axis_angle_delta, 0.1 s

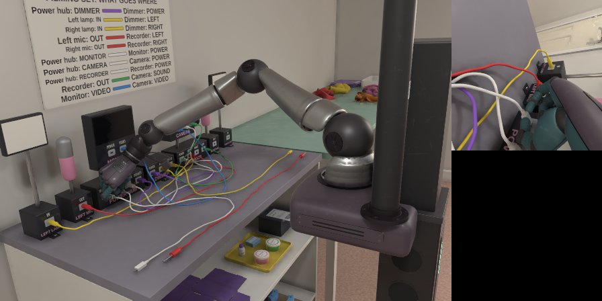R 726 177 40, 54 -1 -84, -7 100 -5, 2, tips 18 34 106, 18 58 108, 6 45 63, -10 43 56, -22 42 51. Base. Camera -188 905 519, 53 -80 -30, -84 -54 -5

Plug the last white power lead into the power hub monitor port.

position: 0.4 0.0 0.0; rotation: -0.01 0.60 0.80 0.3; gripper: 0.0; thumb: 0.0 0.5 -0.2; index: 0.1 -0.6 -0.3; middle: 0.0 -0.1 0.1; ring: 0.0 0.0 0.0; little: 0.1 0.0 0.0
base: 0.0 0.0 0.0
